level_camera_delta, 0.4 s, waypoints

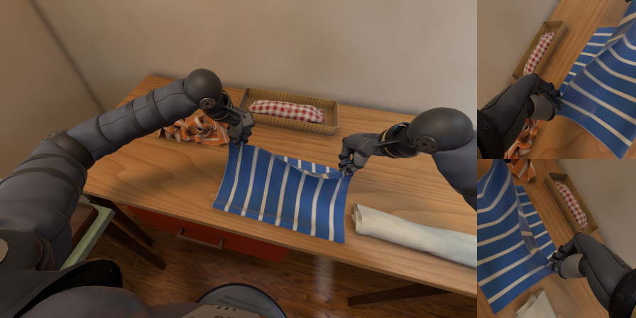R 278 434 305, 3 99 -13, -24 13 96, 0, tips 15 41 125, 22 53 126, 4 51 126, -12 48 122, -27 49 109. L -2 434 394, -9 99 -9, -68 -13 -73, 0, tips 17 -48 121, 23 -59 126, 4 -55 125, -12 -52 122, -28 -53 109. Base. Head 15 52. Camera 1409, 0 79 62, 100 0 0

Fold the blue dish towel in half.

R507530527500500500500t503530485i497481491m501491495r500500500l499500500 L507530528500499500500t501482491i497516494m500506497r500500500l500500500 B500500500
